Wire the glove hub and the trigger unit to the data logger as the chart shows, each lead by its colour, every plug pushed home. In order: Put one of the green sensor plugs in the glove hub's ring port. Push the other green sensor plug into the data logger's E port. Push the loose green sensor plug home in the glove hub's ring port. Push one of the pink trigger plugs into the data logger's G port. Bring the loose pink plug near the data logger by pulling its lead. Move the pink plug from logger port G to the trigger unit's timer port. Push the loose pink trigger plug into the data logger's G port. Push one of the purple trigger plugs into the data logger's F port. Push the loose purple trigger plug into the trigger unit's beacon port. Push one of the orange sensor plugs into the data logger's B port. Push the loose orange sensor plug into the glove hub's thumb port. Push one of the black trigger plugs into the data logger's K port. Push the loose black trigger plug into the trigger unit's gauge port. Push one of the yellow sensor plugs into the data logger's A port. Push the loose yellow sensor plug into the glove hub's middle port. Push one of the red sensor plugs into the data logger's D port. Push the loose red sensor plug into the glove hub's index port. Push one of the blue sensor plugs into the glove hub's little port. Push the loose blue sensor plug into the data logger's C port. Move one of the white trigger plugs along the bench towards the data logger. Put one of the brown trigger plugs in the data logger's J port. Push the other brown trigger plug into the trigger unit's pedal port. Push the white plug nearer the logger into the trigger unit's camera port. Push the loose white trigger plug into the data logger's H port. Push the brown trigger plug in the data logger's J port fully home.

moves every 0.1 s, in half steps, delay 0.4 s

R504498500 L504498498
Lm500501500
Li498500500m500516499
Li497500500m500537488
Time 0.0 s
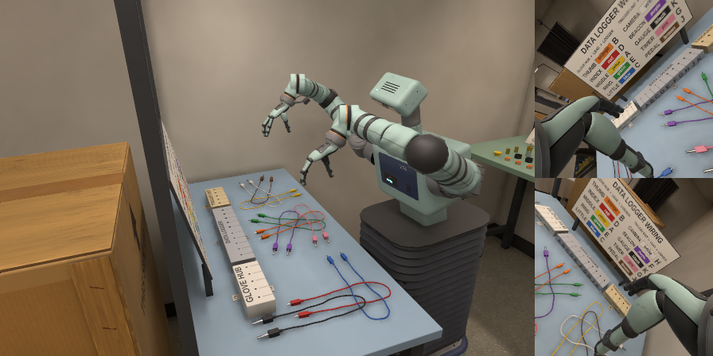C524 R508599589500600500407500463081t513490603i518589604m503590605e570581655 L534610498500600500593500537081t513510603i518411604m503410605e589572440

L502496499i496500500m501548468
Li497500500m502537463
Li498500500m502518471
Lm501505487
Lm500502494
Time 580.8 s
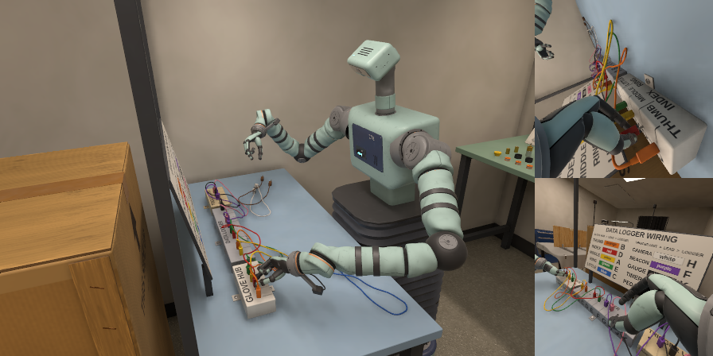C524 R485618574519577439417479448014t512521605i513558606m505537562e538641643 L485661443415546474529498404001t513471603i514453605m505462552e598627421

L500518496
hold
hold
L501508497t506479491i505523488
Lt502492498i501508497
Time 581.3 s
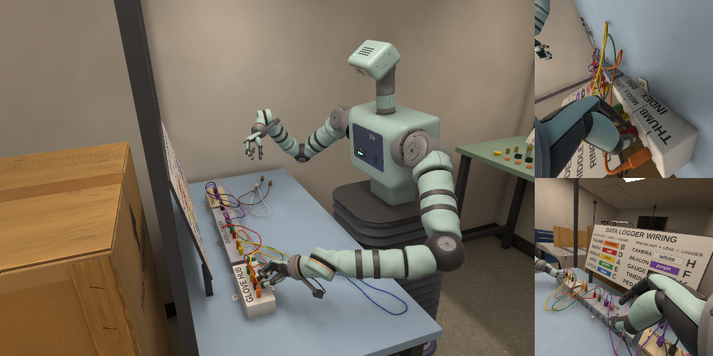C524 R485618574519577439417479448014t512521605i513558606m505537562e538641643 L485663443415545474529499404000t512471603i513453605m505462552e598629422

L502504499t500501500i500499500
L503502501t500501500i500499500
L503498501t501502500i500499500
L503494501502500499500t501502500i500499500
L503492501502500495500t501506500i499494499m500500501
L501490502503500490500i499492499m500500502
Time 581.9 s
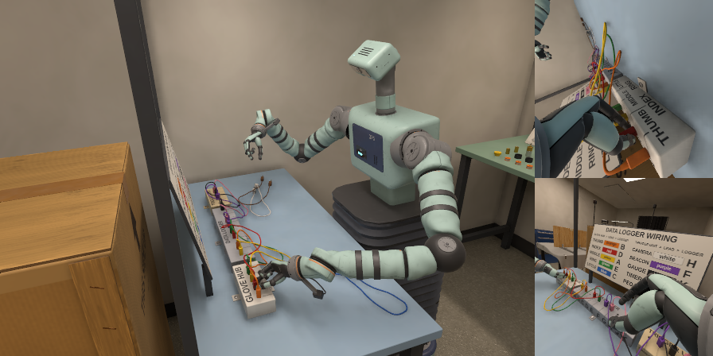C524 R485618574519577439417479448014t512521605i513558606m505537562e538641643 L485664443415546474529498404004t511472603i513450606m505462552e599629422

L500488500505500485500t501504501i499494500m500501506
L499486498507500480500t501501501m500501504
L500486500508500477500m500501506
L499486498508500477500i501500500m500500504
L499488498508500477500m500500504
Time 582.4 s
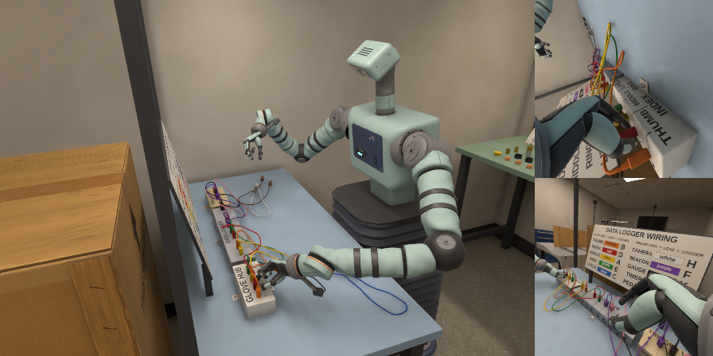C524 R485618574519577439417479448014t512521605i513558606m505537562e538641644 L485663443419553475529499404012t512478604i512444605m505463555e597625420

L500486500508500477500i500501500
L500488500506502482500m500500502e478478498
L500492500504502490500
hold
hold
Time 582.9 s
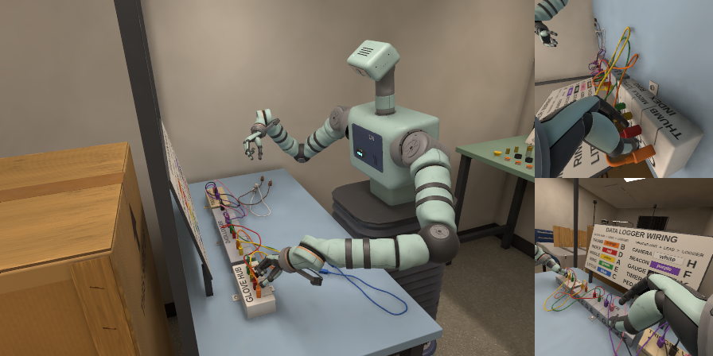C524 R485618574519577439417479448014t512521605i513558606m505537562e538641644 L485661443432571480528500404012t512478604i513443605m505464561e591618419

Lt500497500i500504500
Lt500495500i500506500
hold
Lt500495500i501506500
Lt500496500i501506500
Lt500496500i500502500
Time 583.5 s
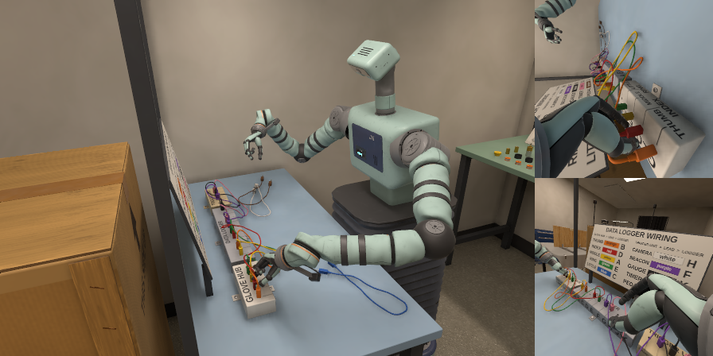C524 R485618574519577439417479448014t512521605i513558606m505537562e538641643 L485660442436574482528500404010t513477604i513445606m505464562e589616419

Lt500499500i500504499
Lt501492497i502511496m500500499
Lt501484494i503518493m500500497
Lt502480491i504522490
Lt502480492m500500497
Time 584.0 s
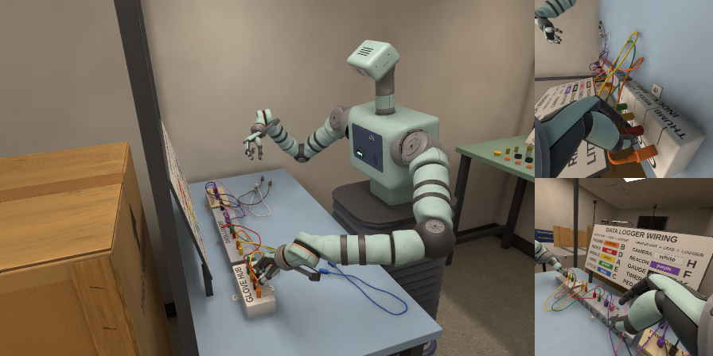C524 R485618574519577439417479448014t512521605i513558606m505537562e538641643 L485660443436574482528500404003t513472605i513450606m505464562e589616419

Lm500500497
hold
Lm500500497
hold
hold
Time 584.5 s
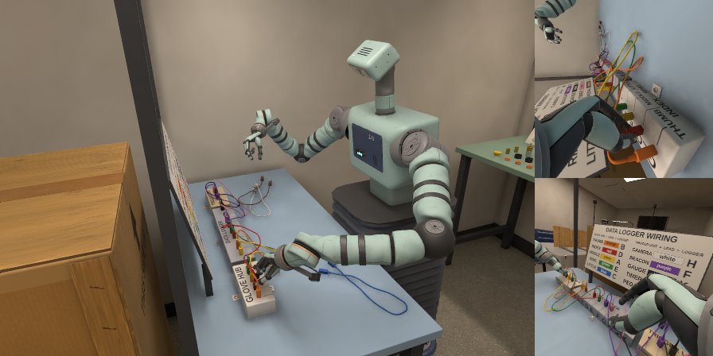C524 R485618574519577439417479448014t512521605i513558606m505537562e538641643 L485660443436574482528500404000t513471604i514452606m505463559e589616419

L502502499t503473487i505529484m500500498
L501506497t504471485i506530482m500500498
L503510497t504470485i506531482
L502512495m500499498
L502512495
L502512495t506471485
hold
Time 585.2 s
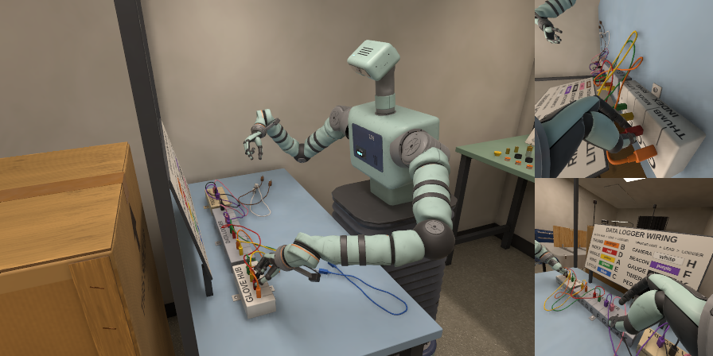C524 R485618574519577439417479448014t512521605i513558606m505537562e538641643 L485660443435574482528501404000t512470604i513452606m506463554e589617419

hold
L500508496
L501504497
L502498499
L502494499
L503490501
L503488503
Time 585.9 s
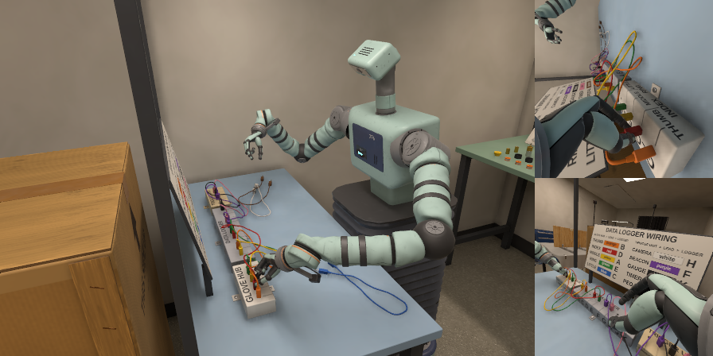C524 R485618574519577439417479448014t512521605i513558606m505537562e538641643 L485661443435574482528501404000t511470604i513452606m506462553e589617419

hold
hold
hold
hold
hold
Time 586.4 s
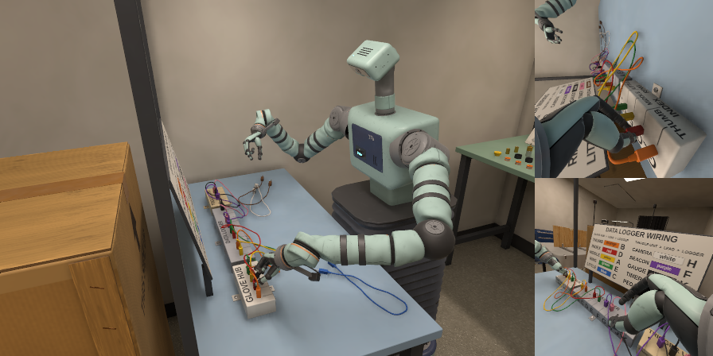C524 R484618573519577439417479448014t512521605i513558606m505537562e538641644 L484660443436574482528500404000t514470604i514452606m506462553e589616418

hold
hold
Lt501484494i503517493
Lt499500500i500501500
Lt500501500i500499500
Lt500501500i500499500
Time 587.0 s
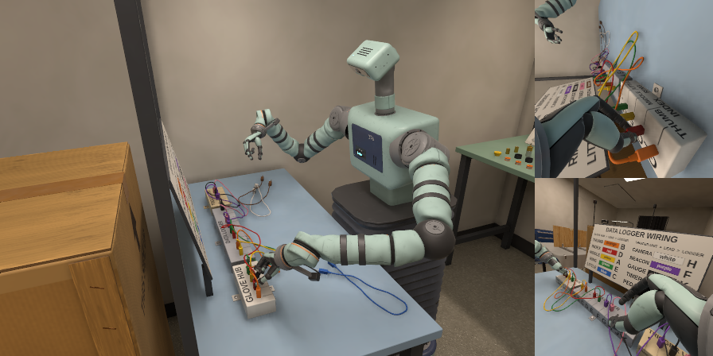C524 R485618573519577439417479448014t512521605i513558606m505537562e538641644 L484660443436574482528500404000t514470604i514452606m506462553e589616418

L503496501t500501499i500498499
Lt500502499i500498499
Lt499508499i499491499m500501503
Lt499508500m500502504
Lt499505500i499494500m500500505
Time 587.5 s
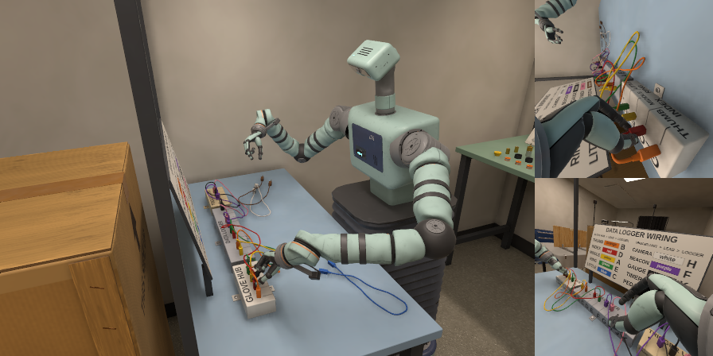C524 R485618574519577439417479448014t512521605i513558606m505537562e538641644 L485659443435574482528500404005t514473604i513450606m506462553e589616418

Lt499501501m500500503
Lm500500505
hold
Lm500500504
L503496501i500499501
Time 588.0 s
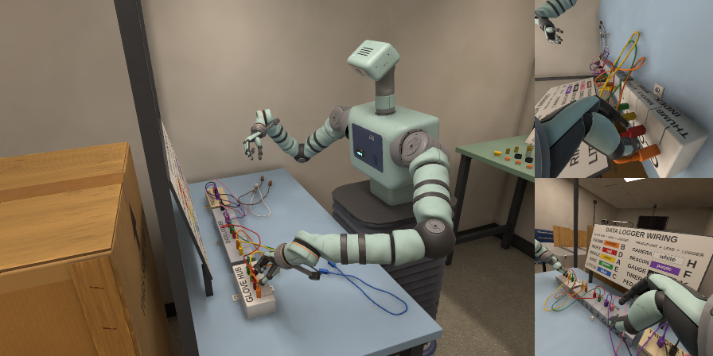C524 R485618573519577439417479448014t512521605i513558606m505537562e538641643 L485659443436574482528500404015t513480604i512443605m506463557e589616418

L505488502
L513478505
L525466507
L536452509
L548444513
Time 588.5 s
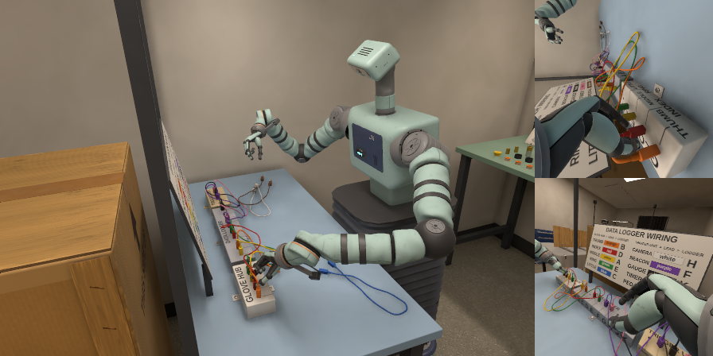C524 R485618573519577439417479448014t512521605i513558606m505537562e538641643 L485658443436574482528500404015t513480605i512441606m506464562e589615418

L564444519
L576450523
L583456524e566436486
L574466522e557438492
L553476517
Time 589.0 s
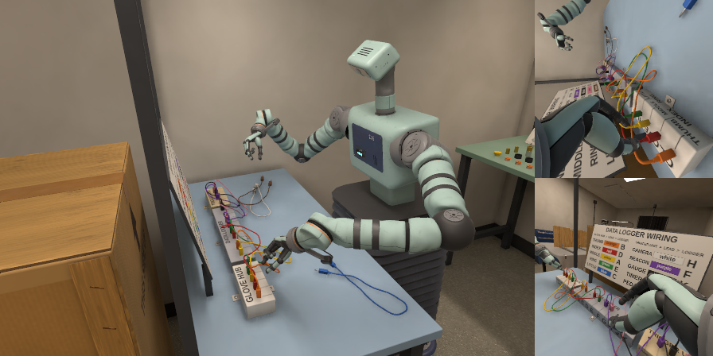C524 R485618574519577439417479448014t512521605i513558606m505537562e538641643 L496646446435574481528500404015t513480605i512441606m506464562e599605413

L531488511
hold
hold
hold
L503496501
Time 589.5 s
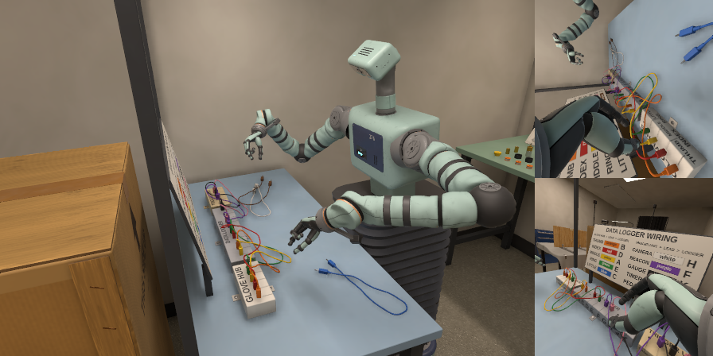C524 R485618574519577439417479448014t512521605i513558606m505537562e538641643 L513638451435574481528500404015t513480605i512441606m506464562e612591411

hold
hold
B497497500
B487490499
L504494505 B476480499
B467473498
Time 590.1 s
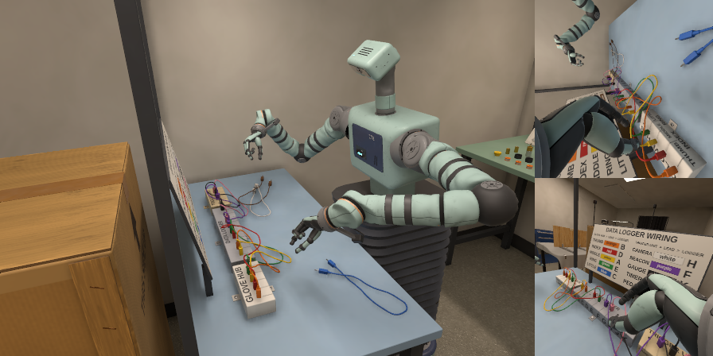C524 R485618574519577439417479448014t512521605i513558606m505537562e538641643 L513638451436574482528500404015t513480605i512441606m506464562e613591411

B464470498
B467472498
B475479499
B487490499
hold
